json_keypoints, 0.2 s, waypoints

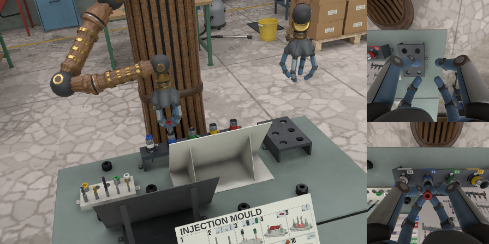R 417 -101 1030, 0 1 -100, 70 71 0, 19, tips 0 -20 177, 19 0 176, 0 18 176, -20 0 177. L 397 521 1129, 0 0 -100, -71 71 0, 58, tips 0 39 179, 39 0 179, 0 -38 179, -39 0 178. Base. Camera 1788 -272 1884, -84 14 -53, 23 97 -10
{"right": {"points": [416.9, -101.8, 1149.6, 403.2, -114.9, 1029.5, 430.5, -87.3, 1029.7], "thumb": [0.0, -20.3, 177.1], "index": [18.9, -0.1, 176.0], "middle": [-0.2, 18.1, 176.2], "ring": [-19.5, -0.3, 176.5]}, "left": {"points": [396.5, 520.2, 1248.5, 369.6, 548.0, 1128.5, 424.5, 493.1, 1128.6], "thumb": [0.0, 38.8, 178.9], "index": [38.5, 0.0, 178.5], "middle": [-0.1, -38.5, 178.6], "ring": [-38.5, 0.3, 178.4]}, "base": [0.0, 0.0, 0.000]}

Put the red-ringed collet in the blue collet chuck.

{"right": {"points": [416.7, -101.2, 1149.2, 408.2, -108.9, 1029.1, 425.2, -91.6, 1029.2], "thumb": [0.0, 2.4, 162.4], "index": [-11.8, -0.2, 154.3], "middle": [-1.8, -10.9, 156.2], "ring": [11.5, -3.8, 154.5]}, "left": {"points": [396.2, 520.1, 1248.6, 369.4, 547.8, 1128.6, 424.1, 493.1, 1128.7], "thumb": [0.0, 38.6, 178.3], "index": [38.4, 0.0, 178.3], "middle": [-0.1, -38.3, 178.3], "ring": [-37.9, 0.3, 178.0]}}
